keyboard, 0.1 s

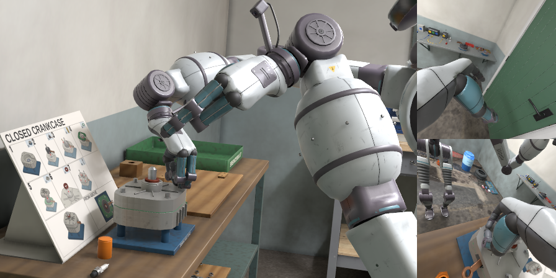R -48 399 1574, 1 100 2, 50 2 -87, 0, tips 24 46 133, 27 72 136, 9 54 91. L -34 149 998, -78 61 14, 14 -4 99, 68, tips 21 2 153, 21 -118 155, 9 -54 93. Base. Camera 1380, 1 17 99, 100 -7 0

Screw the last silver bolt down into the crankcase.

R> r1 e10 middle 0 1 -2 L> x1
